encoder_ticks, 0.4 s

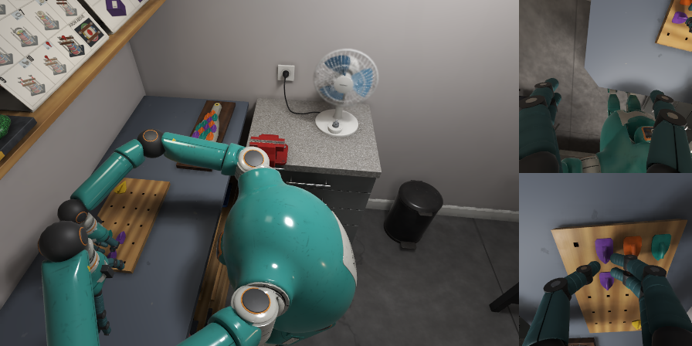R joints 123 40 -91 76 104 -88 69, 562 -62 70, -1 -11 -99, 99 -16 1, 13, tips 0 -16 146, 12 15 147, -12 14 147. L joints 123 72 -54 108 -59 115 -16, 400 189 282, 0 0 -100, 0 -100 0, 126, tips 0 75 145, 12 -74 147, -12 -74 147. Torso joints 412. Base. Camera 53 495 1002, 0 -69 -73, -100 2 -2
3446,2503,1016,2907,3232,1050,2837,13,0,-16,146,12,15,147,-12,14,147,3450,2870,1436,3274,1372,3352,1862,126,0,75,145,12,-74,147,-12,-74,147,412,0,0,2048

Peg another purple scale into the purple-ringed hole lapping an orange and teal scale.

3428,2502,1013,2920,3217,1067,2842,14,0,-16,146,12,14,146,-12,15,147,3450,2870,1436,3275,1372,3352,1862,126,0,75,145,12,-74,147,-12,-74,147,412,0,0,2048
